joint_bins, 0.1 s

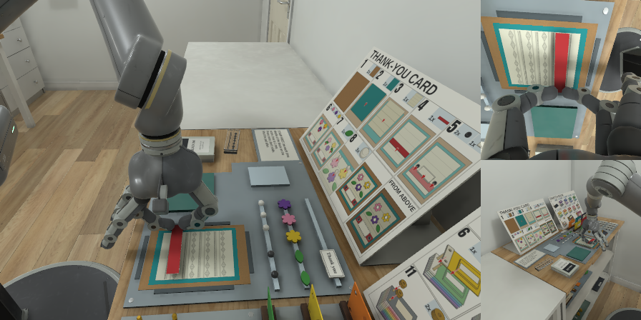R joints -22 55 -77 119 43 75 94, 434 -271 25, 1 0 -100, -93 36 -1, 6, tips 0 -18 158, 30 113 166, 0 12 161, -30 113 166. Torso joints 685. Base. Camera 373 -653 436, 37 73 -57, 90 -43 2

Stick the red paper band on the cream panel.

129 128 129 128 129 128 128 0 128 128 128 128 128 128 128 128 128 128 128 128 128 128 128 128
